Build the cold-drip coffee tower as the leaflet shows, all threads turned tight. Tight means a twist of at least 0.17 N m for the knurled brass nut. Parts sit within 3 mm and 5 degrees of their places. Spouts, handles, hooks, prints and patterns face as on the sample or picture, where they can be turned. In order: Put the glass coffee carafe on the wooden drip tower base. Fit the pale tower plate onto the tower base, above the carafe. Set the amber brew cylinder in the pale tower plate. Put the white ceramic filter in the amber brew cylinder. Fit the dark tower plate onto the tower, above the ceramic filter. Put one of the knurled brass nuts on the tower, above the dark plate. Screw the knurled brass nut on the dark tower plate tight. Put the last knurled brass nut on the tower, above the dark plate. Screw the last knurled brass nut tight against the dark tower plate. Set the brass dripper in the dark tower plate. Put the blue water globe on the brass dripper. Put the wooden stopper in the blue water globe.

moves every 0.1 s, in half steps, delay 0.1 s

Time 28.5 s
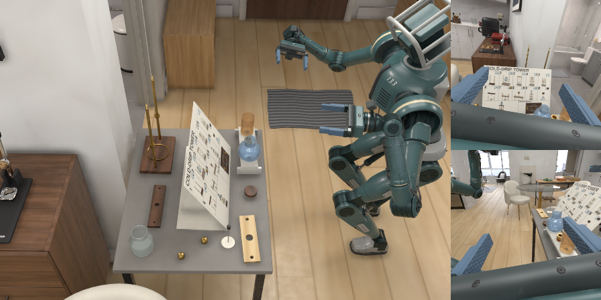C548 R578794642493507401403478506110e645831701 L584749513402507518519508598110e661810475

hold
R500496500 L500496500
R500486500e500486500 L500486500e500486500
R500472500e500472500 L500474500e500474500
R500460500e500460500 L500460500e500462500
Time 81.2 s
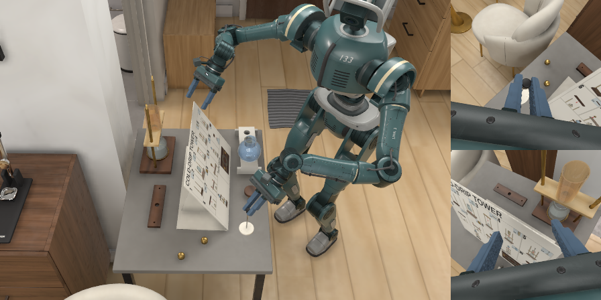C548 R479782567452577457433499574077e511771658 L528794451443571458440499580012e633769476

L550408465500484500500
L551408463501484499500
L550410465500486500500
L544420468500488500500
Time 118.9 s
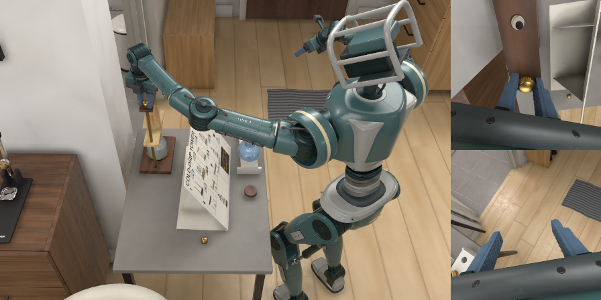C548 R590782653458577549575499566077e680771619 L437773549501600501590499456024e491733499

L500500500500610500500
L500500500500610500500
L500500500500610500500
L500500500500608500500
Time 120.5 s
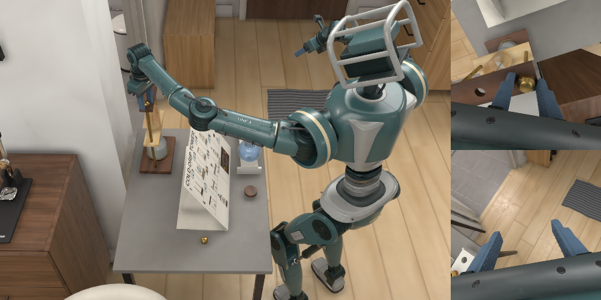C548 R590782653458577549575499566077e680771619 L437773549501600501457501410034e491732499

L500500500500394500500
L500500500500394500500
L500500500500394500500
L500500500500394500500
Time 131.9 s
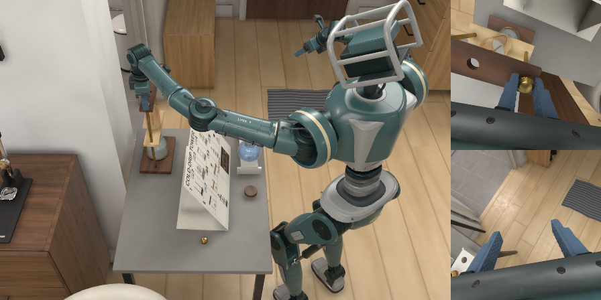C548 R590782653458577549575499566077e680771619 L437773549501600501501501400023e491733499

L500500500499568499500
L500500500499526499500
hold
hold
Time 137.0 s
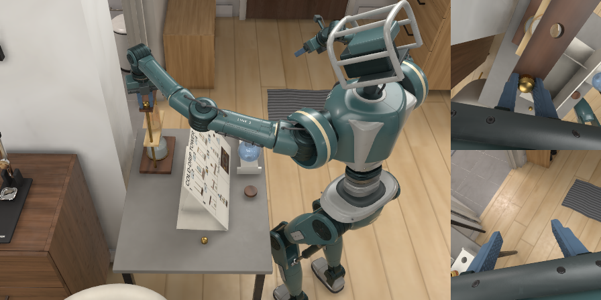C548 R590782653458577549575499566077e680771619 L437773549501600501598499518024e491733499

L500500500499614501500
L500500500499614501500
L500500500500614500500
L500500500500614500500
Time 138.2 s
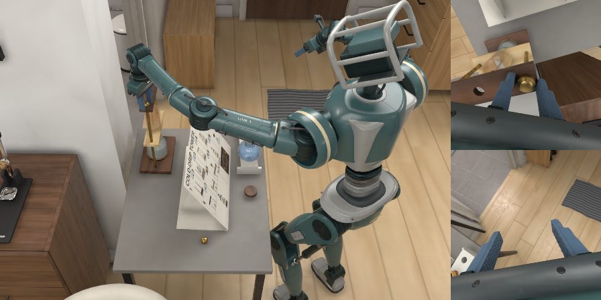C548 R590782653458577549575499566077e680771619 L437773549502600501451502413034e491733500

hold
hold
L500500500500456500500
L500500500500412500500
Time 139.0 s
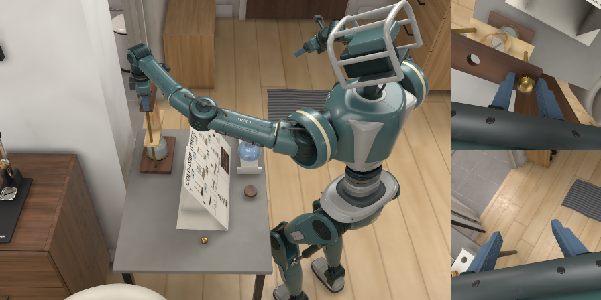C548 R590782653458577549575499566077e680771619 L437774549501600500529500404034e491733499

L500500500500390500500
L500498500500390500500
L501500501501390501500
L500500500501390501500
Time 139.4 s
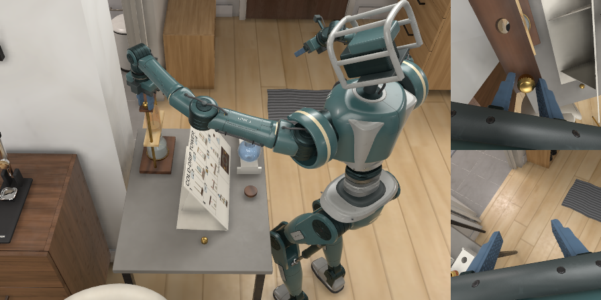C548 R590782653458577549575499566077e680771619 L437773549501600500589499454034e491732499

L500500500500390500500
L500500500500390500500
L500500500500392500500
L499500499501392501500
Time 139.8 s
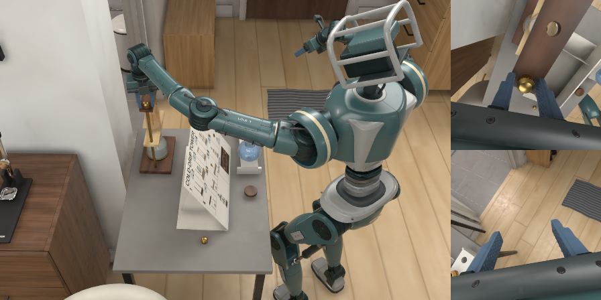C548 R590782653458577549575499566077e680771619 L437773549501600501595499531034e491732499

L500500500501390501500
L500500500500390500500
L500500500500390500500
L500500500500392500500
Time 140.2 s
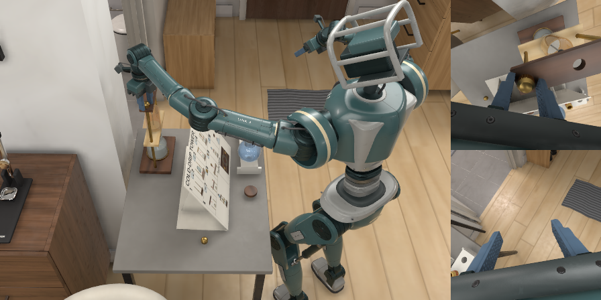C548 R590782653458577549575499566077e680771619 L437773549501600501544499590034e491733499

L500500500500392500500
L500500500500390500500
L500500500500390500500
L500500500500398500500
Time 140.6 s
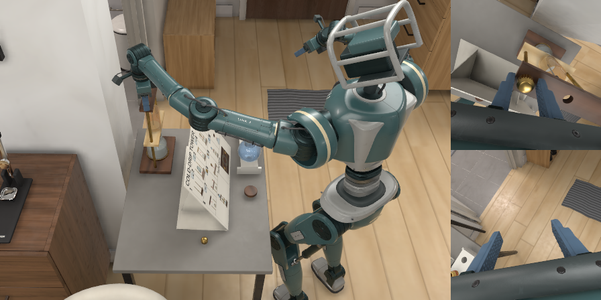C548 R590782653458577549575499566077e680771619 L437773549501600501467500594034e491733499

L500500500500434500500
hold
hold
L500500500500500500466
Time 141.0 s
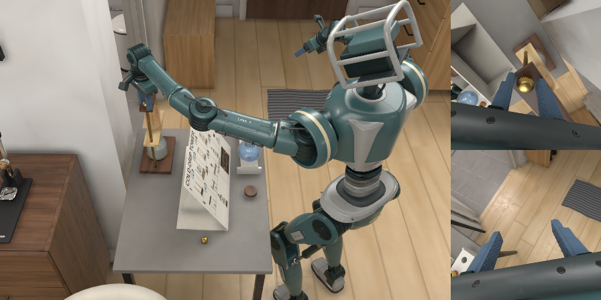C548 R590782653458577549575499566077e680771619 L437773549501600501433500575034e491733499

hold
hold
hold
hold
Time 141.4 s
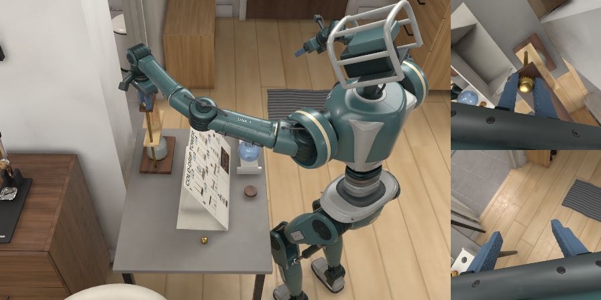C548 R590782653458577549575499566077e680771619 L437773549501600501433500574023e491733499

hold
L500500500500544500500
L500500500500586500500
L500500500500604500500
L500500500500606500500
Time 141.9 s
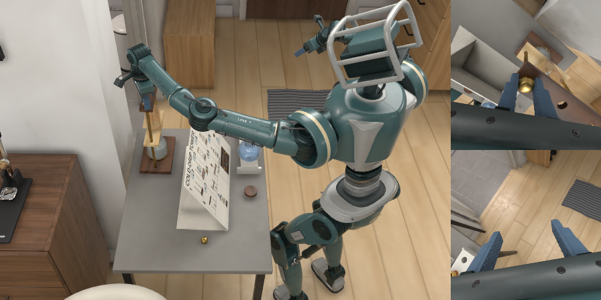C548 R590782653458577549575499566077e680771619 L437773549501600501467500594023e491733499

L500500500500606500500
L500500500500606500500
L500500500500606500500
L500500500500606500500
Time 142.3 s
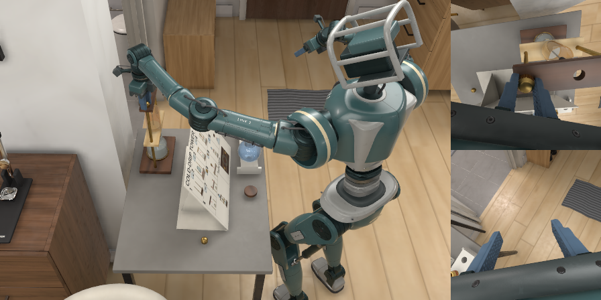C548 R590782653458577549575499566077e680771619 L437773549501600501542499591023e491733499

L500500500500606500500
L500500500500606500500
L500500500499606499500
L500500500499606499500
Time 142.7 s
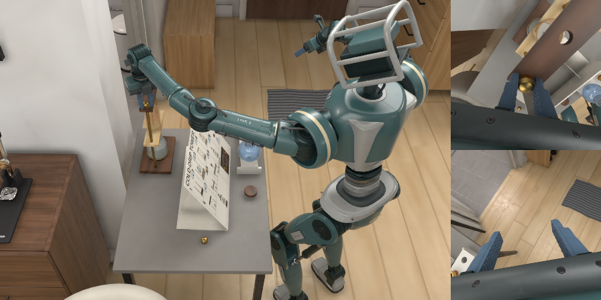C548 R590782653458577549575499566077e680771619 L437774549501600501593499536023e491733499

L500500500500606500500
L500500500500606500500
L500500500500608500500
L500500500500606500500
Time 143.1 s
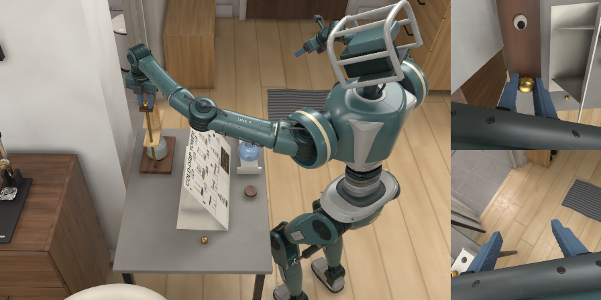C548 R590782653458577549575499566077e680771619 L437774549501600501592499461023e491733499

L500500500500606500500
L500500500500606500500
L500500500500606500500
L500500500500606500500
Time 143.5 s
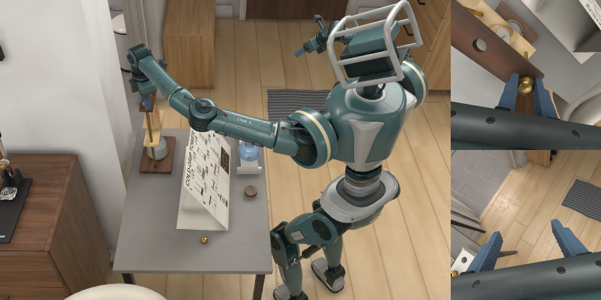C548 R590782653458577549575499566077e680771619 L437774549501600501538501408023e491733499

L500500500500606500500
L499500501500600500500
L499500501500564500500
hold
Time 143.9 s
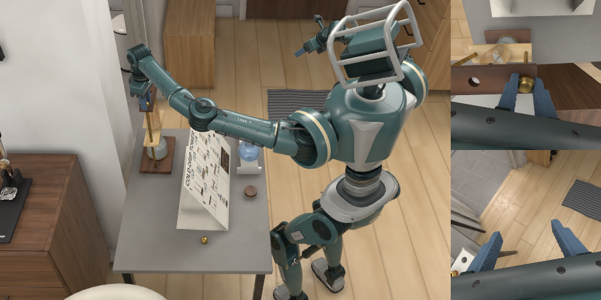C548 R590782653458577549575499566077e680771619 L437774549501600501469502405023e491733499

L500500500
hold
L500500500500502500516
hold
hold
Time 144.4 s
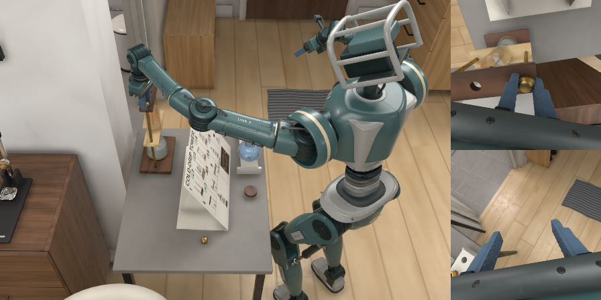C548 R590782653458577549575499566077e680771619 L437774549501600501465502406025e491733499

hold
hold
hold
L500488500
L500476500
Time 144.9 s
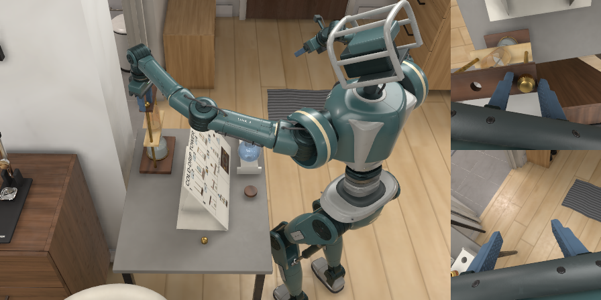C548 R590782653458577549575499566077e680771619 L437774549501600501464502407039e491733499

L503456500500498500500
L504446501501492499500
L509450503504478493500
L514462502510464487500
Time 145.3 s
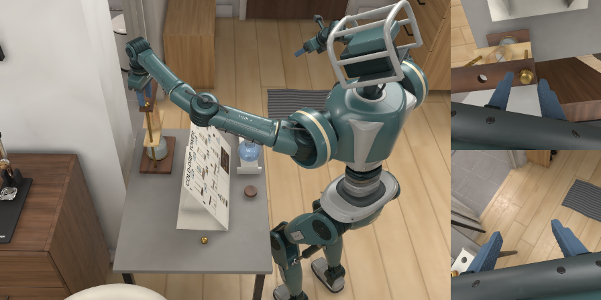C548 R590782653458577549575499566077e680771619 L438766549502600502466502406039e492729501

L520470505511454483500
L520472505512450481500
L527476509512448481500
L533480509514448483500
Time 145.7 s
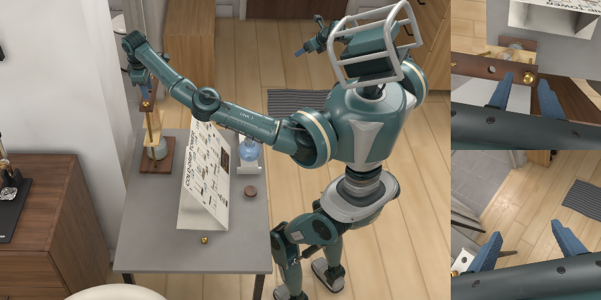C548 R590782653458577549575499566077e680771619 L441758550511599511497511401039e493726502

L540484510512448481500e487512441
L547486514514448480500
L560492518514448480500
L568498521514448480500
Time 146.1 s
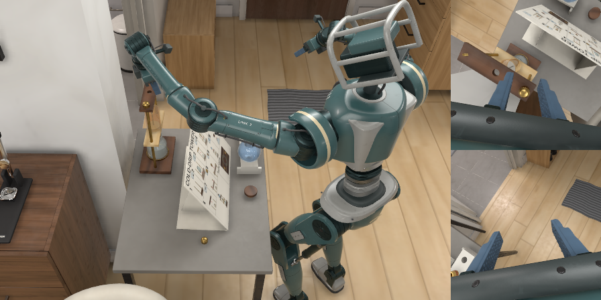C548 R590782653458577549575499566077e680771619 L449754553518595526536518408039e490728491

L576500522514446480500
L577502523514446480500
L580504523514448480500
L578506522515448478500
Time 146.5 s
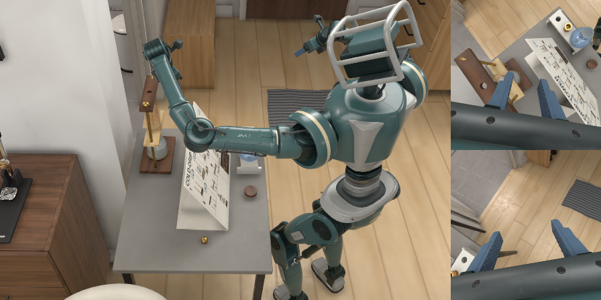C548 R590782653458577549575499566077e680771619 L464753557517590541570518431039e489734476

L577508523514448480500
L577510523514446480500
L576512522514446483500
L574514521514448483500
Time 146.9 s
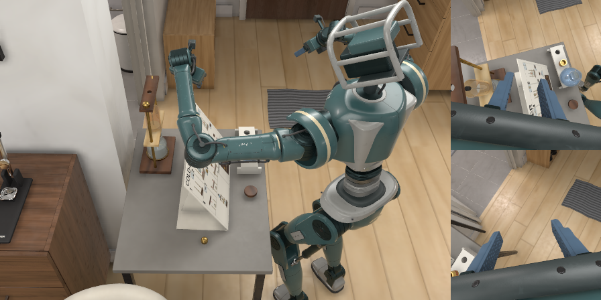C548 R590782653458577549575499566077e680771619 L481755562511583555593511464039e490738465

L566514518511456483500e505500480
L553512514509464484500e504496487
L537508510507474490500
L523506505504484493500
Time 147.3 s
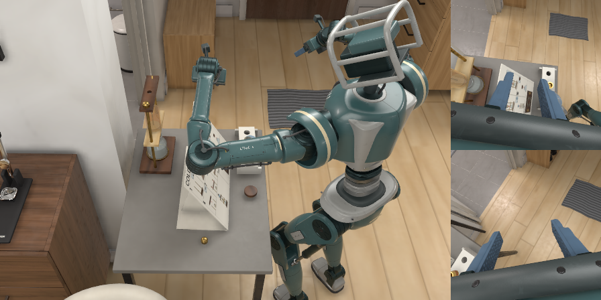C548 R590782653458577549575499566077e680771619 L494757566501577564600502497039e492738461

hold
hold
L500500500500500500500
hold
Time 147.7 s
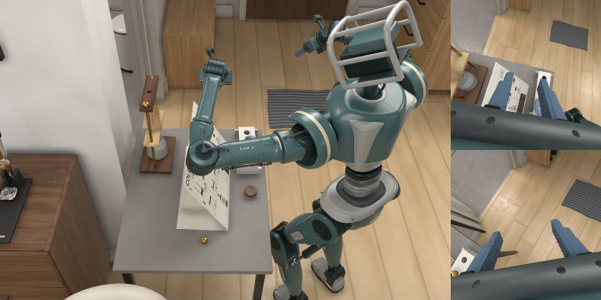C548 R590782653458577549575499566077e680771619 L497758567498576565600499504039e492738460

hold
hold
B500500504
B500499510
B500499518
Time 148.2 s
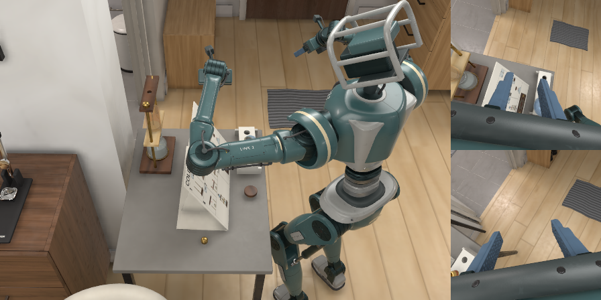C548 R589782653458577548575499566077e680771620 L497758566498576565600499505039e492738460

B501498525
B501498532
B501497539
B500497546
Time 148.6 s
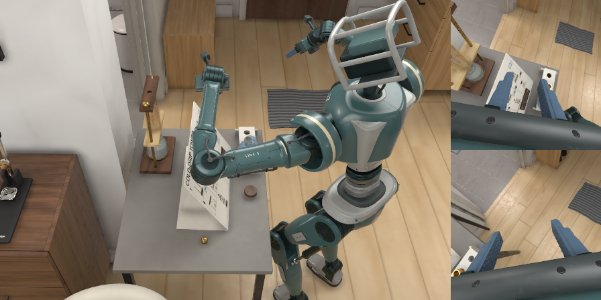C548 R578782651454577545569499572077e672771624 L493758557493576564599499513039e496738452

B501496552
B501496558
B501496563
B501496569
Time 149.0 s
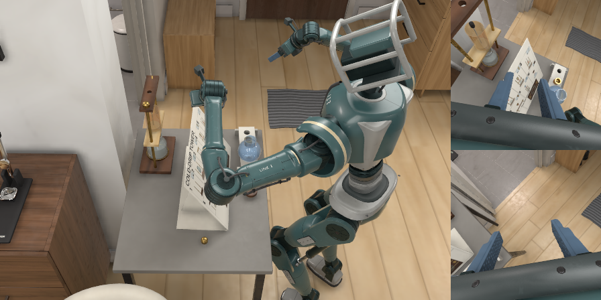C548 R557782644448577537557499582077e655771632 L488758538483576562596499528039e506738435

B502495572
B502495576
B502495579
B502495582
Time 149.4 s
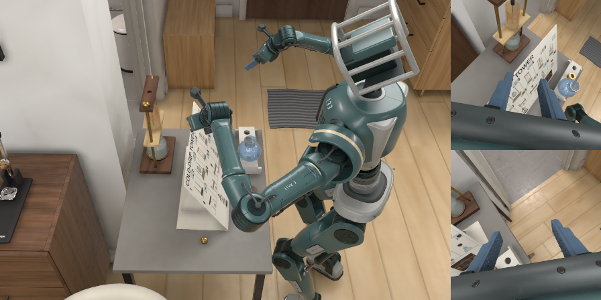C548 R530782628441577525538499592077e629771638 L485758510469576557588499548039e525738415

B502494584
B501494586
B501494585
B502494586
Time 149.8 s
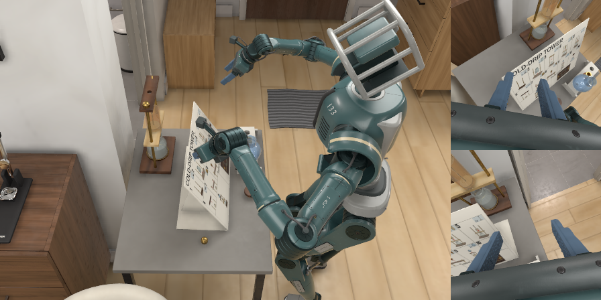C548 R504782604437577510514499599077e598771639 L490758479456576548573499568039e552738396

B502494586
B502495584
B502495582
B502495581
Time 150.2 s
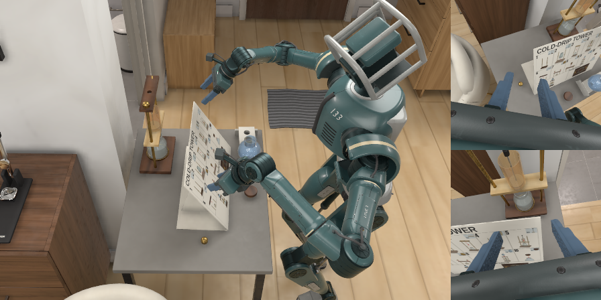C548 R484782574436577493489499599077e567771631 L502758449446576536553499584039e583738385

B501495578
B501495574
B501495569
B502495564
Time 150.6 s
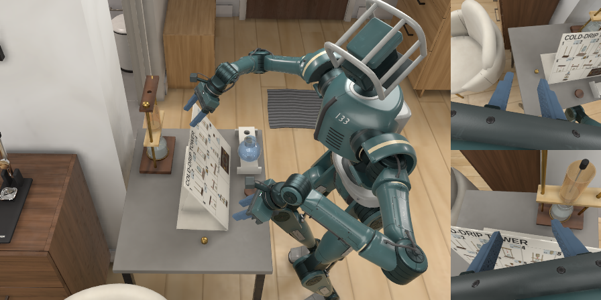C548 R474782544440577479467499594077e541771617 L520758426439576522533499594039e613738382

B502496560
B501497553
B500497547
B500497541
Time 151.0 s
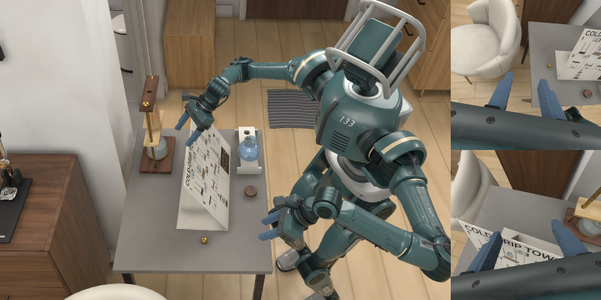C548 R470782520444577469451499587077e523771603 L535758412436576512517499599039e636738384

B501498534
B501498526
B501499519
B500499512
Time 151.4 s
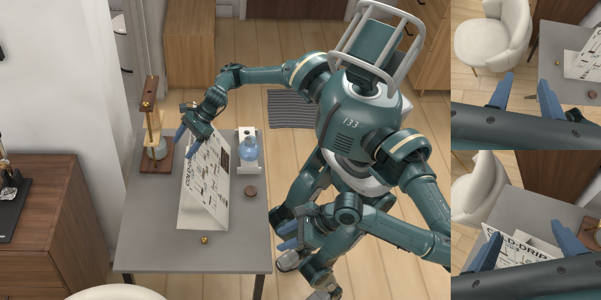C548 R470782507447577464443499582077e514771594 L545758405435576506507499600039e650738387

B500500506
hold
hold
hold
R505502491500502500461
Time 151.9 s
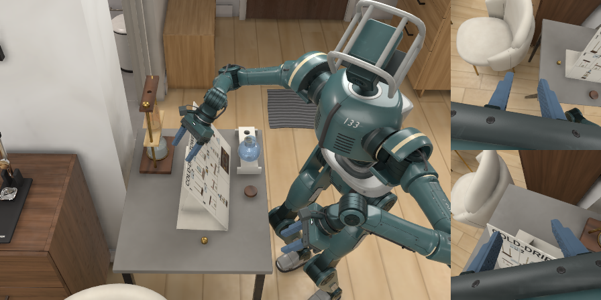C548 R470782505448577463442499581077e513771591 L547758404435576505506499600039e652738388

R512504481500504500500
R524510463500508500500
R535516448499514501500
R548522435500520503500
